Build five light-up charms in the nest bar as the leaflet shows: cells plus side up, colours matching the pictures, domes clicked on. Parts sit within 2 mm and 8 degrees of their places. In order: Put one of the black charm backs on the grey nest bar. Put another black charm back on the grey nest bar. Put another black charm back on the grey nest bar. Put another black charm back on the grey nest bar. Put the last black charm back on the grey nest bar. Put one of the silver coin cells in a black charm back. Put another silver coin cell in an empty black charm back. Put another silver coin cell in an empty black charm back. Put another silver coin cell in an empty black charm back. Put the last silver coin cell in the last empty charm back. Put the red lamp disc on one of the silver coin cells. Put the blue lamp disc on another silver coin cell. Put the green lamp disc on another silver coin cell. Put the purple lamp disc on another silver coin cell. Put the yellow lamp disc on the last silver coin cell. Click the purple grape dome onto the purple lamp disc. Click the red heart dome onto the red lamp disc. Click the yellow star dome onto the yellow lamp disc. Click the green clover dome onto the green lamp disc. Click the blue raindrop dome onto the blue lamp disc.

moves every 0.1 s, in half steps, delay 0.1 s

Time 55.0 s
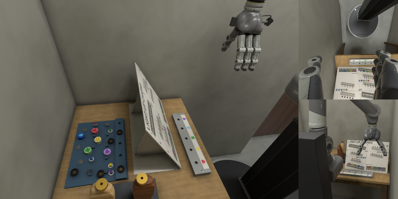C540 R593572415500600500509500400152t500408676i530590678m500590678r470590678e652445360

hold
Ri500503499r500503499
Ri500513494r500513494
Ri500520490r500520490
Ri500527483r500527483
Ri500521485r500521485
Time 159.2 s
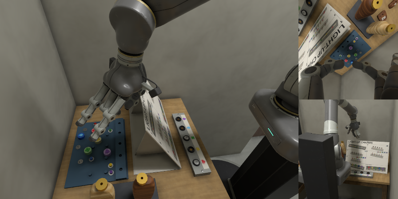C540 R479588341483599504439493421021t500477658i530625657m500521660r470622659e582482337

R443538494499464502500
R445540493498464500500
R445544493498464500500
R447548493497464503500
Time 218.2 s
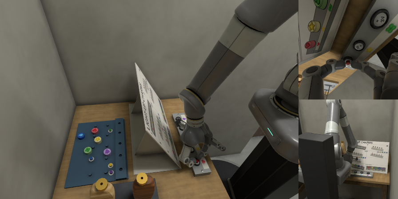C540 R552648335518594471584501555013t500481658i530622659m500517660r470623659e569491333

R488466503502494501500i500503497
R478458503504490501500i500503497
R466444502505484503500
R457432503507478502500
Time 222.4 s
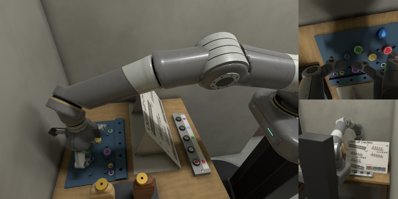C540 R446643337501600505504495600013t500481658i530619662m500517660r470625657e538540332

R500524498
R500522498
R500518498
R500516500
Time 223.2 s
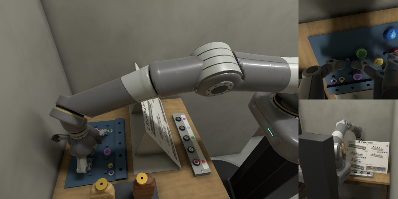C540 R446651337501600505504495600013t500481658i530619662m500517660r470625657e537545332

Rt500505500m500495500
Rt500505500m500495500
Rt500504500m500495500
Rt500499500m500499500
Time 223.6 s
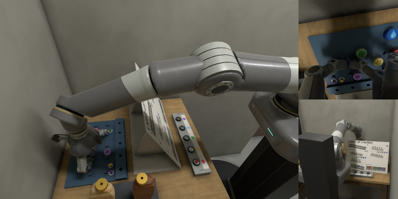C540 R446651337500600505504495600005t500485658i530619662m500513660r470625657e537545332

Rt500501498i500504496m500496497r500497502
R500500500t500502498i500501500m500495497r500493506
R500492500t500504498i500498502m500495497r500492506
R500482500t500504498i500495504m500494497r500492506
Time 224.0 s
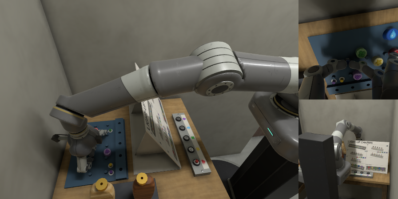C540 R446651337501600505504495600005t500484658i530619662m500512660r470620661e537545332

R500474500i500492506r500492506
R500470500i500493505r500492505
R500472500i500495504r500492505
R502480501i500495503r500492505
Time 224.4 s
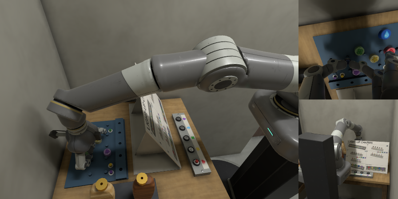C540 R446645337500600505504495600005t500484658i530611668m500512660r470610668e538542332

R502490501i500497502r500492505
Rr500492505
Rr500491504
hold
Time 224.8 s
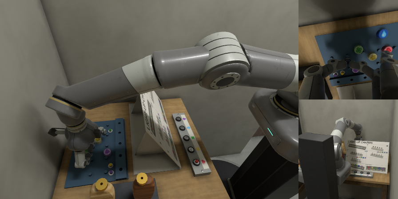C540 R446643337500600505504495600005t500484658i530604673m500512660r470600674e538540332

R500498502
R503486503
R508470506
R515450511
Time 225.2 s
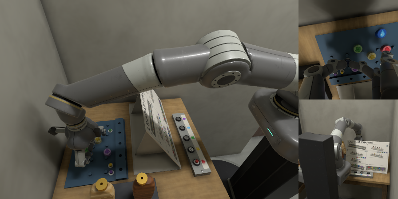C540 R446641337500600505504495600005t500484658i530605672m500512660r470595676e539539332

R523436517
R530420521
R535408524
R539404525
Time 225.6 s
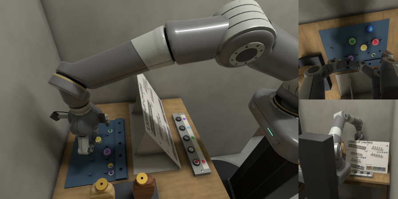C540 R452625341500600505504495600005t500484658i530605672m500512660r470595676e544525332

R544404526
R548406525
R550406525
R554408528
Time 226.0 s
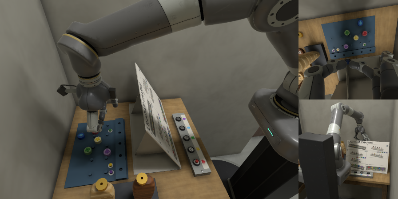C540 R462604347499600505504495600005t500484658i530605672m500512660r470595676e554507333

R559412529
R565420529
R572428531
R581446533500504498500
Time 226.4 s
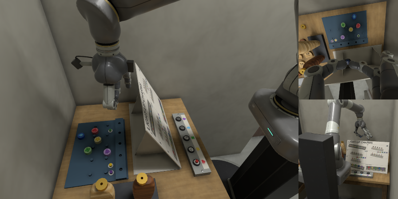C540 R476586353499600505504495600005t500484658i530605672m500512660r470595676e568491336

R589464535500510498500
R594492536500516498500
R594520538501522496500
R587544536499526496500
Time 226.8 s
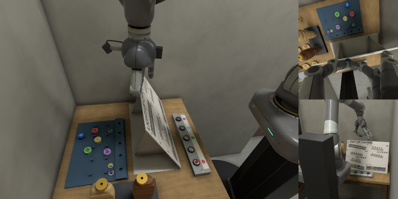C540 R496580361499600504513496599005t500484658i530605672m500512660r470595676e586479340

R581558533500528498500
R578566530500528498500
R573572529500530500500
R569576528500530500500e506498499
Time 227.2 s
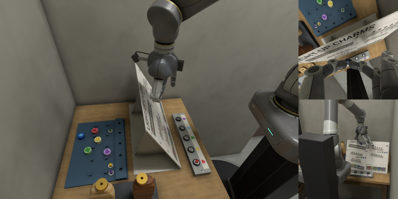C540 R514594368501600503534497594005t500484658i530605672m500512660r470595676e594474344

R567580528500530500500e495502495
R564582525498530500500e487506497
R564582523498528500500
R562582524500526500500
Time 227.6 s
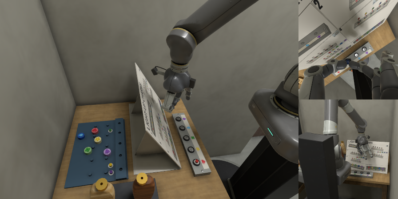C540 R529612373501600501555498583005t500484658i530605672m500512660r470595676e593474344

R559582522500526500500
R552574520500522500500
R543564516500518502500
R532552511500514502500
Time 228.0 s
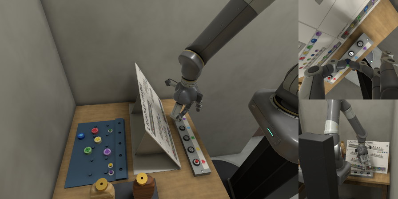C540 R541630378502600501570498572004t500484658i530605672m500512660r470595676e585478344

R520540507500508500500t500504497m500495498r500500501
R509530504
R504524501
R502514500
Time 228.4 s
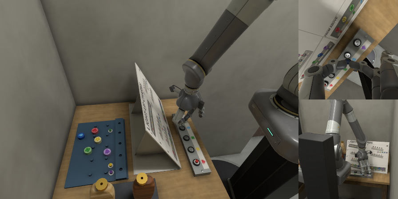C540 R545639379502600501573498568005t500484658i530605672m500512660r470595676e578482347

hold
hold
hold
hold
R498508500
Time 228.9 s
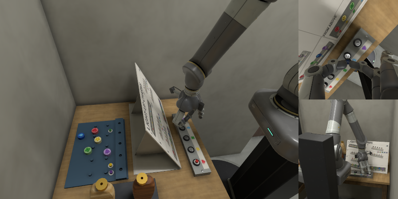C540 R545640379502600501573498568005t500484658i530605672m500512661r470595677e577483348

R498516500
R498522500
R500526498
R501524498
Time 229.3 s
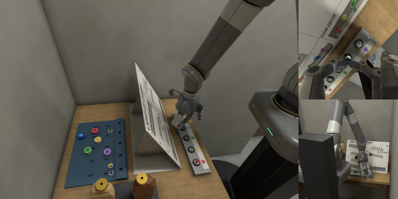C540 R545644379502600501573498568005t500485658i530605672m500512661r470595677e574485349

R500518500
R500514500
R500510500t500503499m500495498
Rt500501499i500501499m500498499
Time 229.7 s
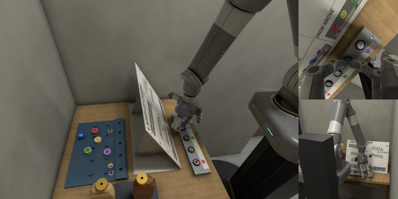C540 R545648379502600501573498568005t500484658i530605672m500512660r470595677e570487351

Rt500499500i500501500m500501500
Rt500498500m500503500
Rt500496500i500502499m500504500
Rt500497500i500506496m500504500r500507497
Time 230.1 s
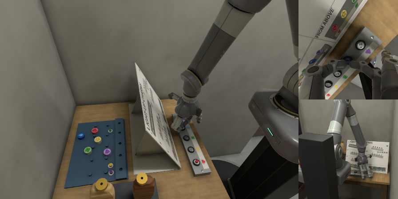C540 R545648379502600501573498568007t500483658i530604672m500514660r470595677e570488351

Ri500512492r500517491
Rr500517490
Ri500510492r500513491
Ri500509493r500510493
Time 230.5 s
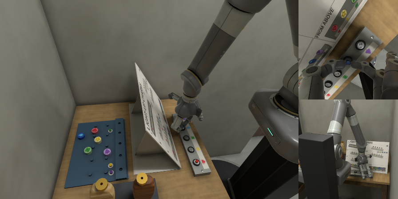C540 R545648379502600501573498568013t500481658i530615665m500517660r470611668e570488351

Ri500508493r500511491
Rr500509493
hold
R500498500r500502498
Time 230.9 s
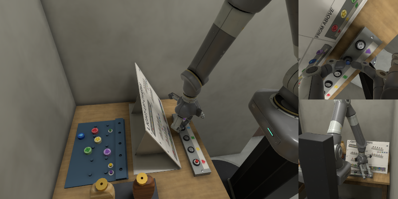C540 R545648379502600501573498568013t500481658i530624658m500517660r470624658e570488351

R500490500r500501499
R498478499
R487468499500494500500r500503497
R477460498500490500500
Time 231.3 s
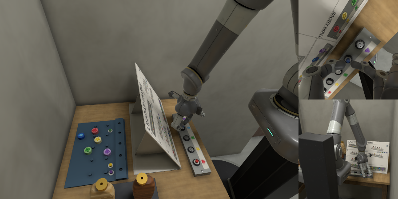C540 R544645379501600501573498569013t500481658i530624657m500517660r470623659e572486350

R464448497500484500500
R456436497502478500500r500504497
R450426496501474498500
R445418495501472498500r500502498
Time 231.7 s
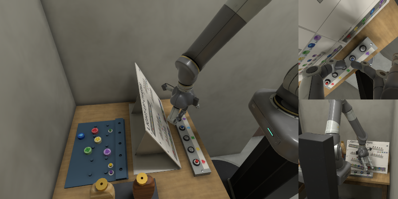C540 R534630378501600502560498580013t500481658i530624657m500517660r470624657e581480344

R443416496501470498500
R443416496502466500500
R441416496502466500500
R439416495501466498500
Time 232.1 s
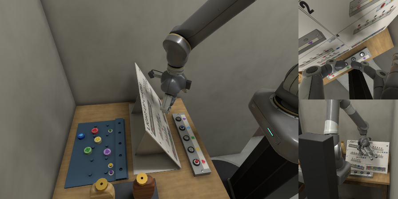C540 R523613377501600503541497591013t500481658i530624657m500517660r470625657e587477344

R437416495501464498500
R437420495502464500500
R431426495500464500500
R424432492500464500500
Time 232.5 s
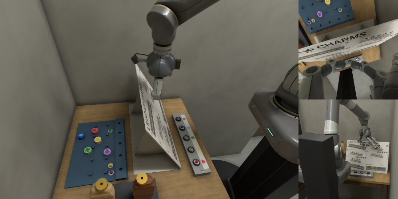C540 R509594377500600505515495599013t500481658i530624657m500517660r470625657e590476345

R418448494502466500500
R414466493502468500500
R414494493502470500500
R416524492500470500500
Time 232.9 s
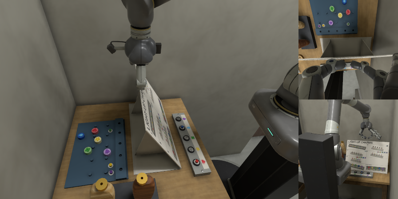C540 R491584375500600507490493599013t500481658i530624657m500517660r470625657e582480345

R420550493500470502500
R427568496500472502500
R437582497500472502500
R444590500501474504500
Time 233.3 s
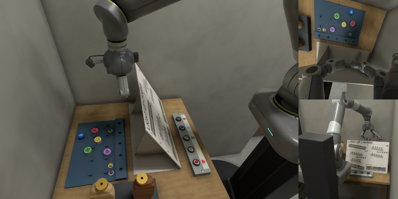C540 R474596374499600507467493594013t500481658i530624657m500517660r470625657e566491345

R452594500499482504500
R459596502499492504500
R463598501
R468600502500500502500
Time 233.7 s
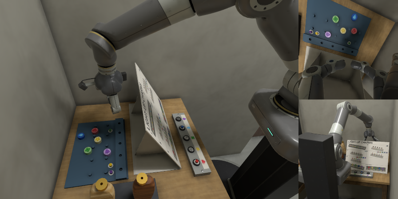C540 R464616374498600507457493590013t500481658i530624657m500517660r470625657e554504347

R474596502
R479590505
R487574505
R492558502
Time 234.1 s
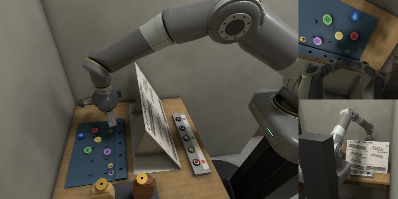C540 R458637375498600507457492590013t500481658i530624657m500517660r470625657e544518348

R496544499
R500532500
R500514502
R500504502
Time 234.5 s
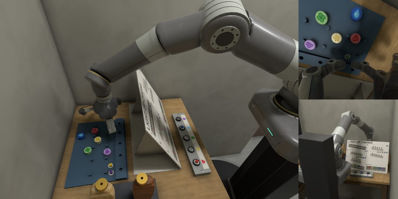C540 R457645375497600507457492590013t500481658i530624657m500517660r470625657e541525349

hold
hold
R500506500
R500514502
R500520502
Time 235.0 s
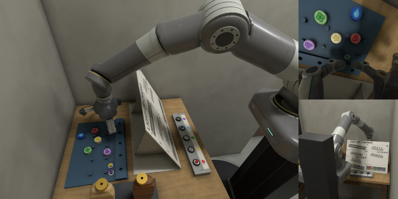C540 R457646375497600507457492590013t500481658i530624657m500517660r470625657e541525349

R500522502
R500522502
R500520502
R500516500
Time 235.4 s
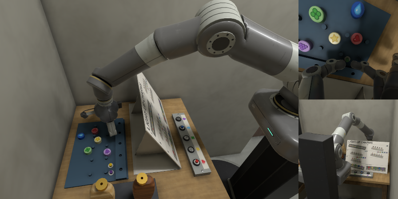C540 R457651376497600507457492590013t500481658i530624657m500517660r470625657e539528349

R500510500
R500506500
hold
hold
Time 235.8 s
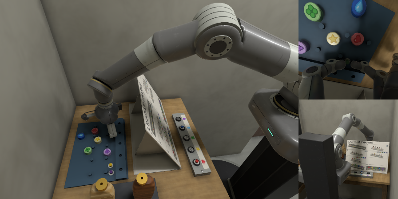C540 R457653376497600507457492590013t500481658i530624657m500517660r470625657e539530349

Rt500504500m500496500
Rt500505500m500495500
Rm500495500
Rt500504500m500495500
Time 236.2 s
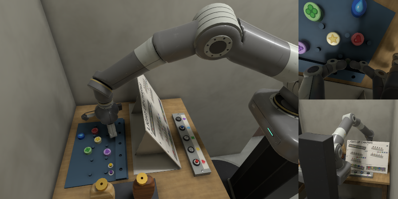C540 R457653376497600507457492590006t500484658i530624657m500513660r470625657e539530349

Rt500499500m500498499
Rt500501498i500497503m500496497r500497503
R500500500t500502498i500493506m500495497r500493506
R500492500t500504498i500493506m500494497r500493506
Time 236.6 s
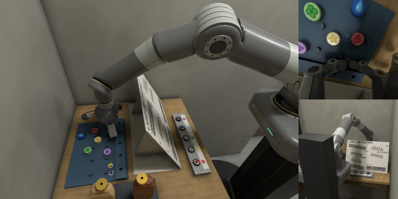C540 R457653376497600507457492590005t500484658i530623658m500512660r470624658e539529349

R500482500i500492506r500492506
R500474500i500492506r500492506
R500470500i500492506r500492506
R500472500i500492505r500492505
